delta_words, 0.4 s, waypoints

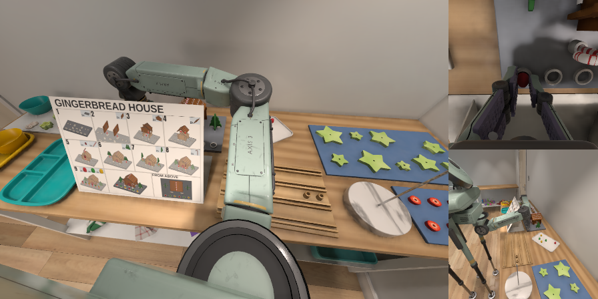R -282 442 444, 1 100 0, 99 -1 -11, 16. Base. Head 13 50. Camera 1341, 0 77 64, 100 0 0

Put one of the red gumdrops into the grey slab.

R down 8 ccw 1 tipleft 1 close 2 B500500500
